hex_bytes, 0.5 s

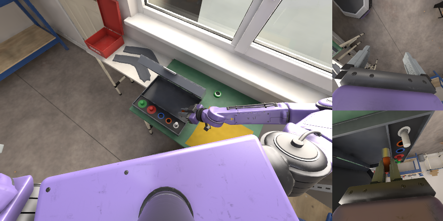R 91 654 280, -60 70 40, -57 -2 -82, 17. L -588 415 42, 0 100 0, -98 0 -20, 94. Base. Head -11 66. Camera 763, 0 91 41, 100 0 0

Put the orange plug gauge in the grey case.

790A35A768178607E8FFF800800800800800800000800800800800800
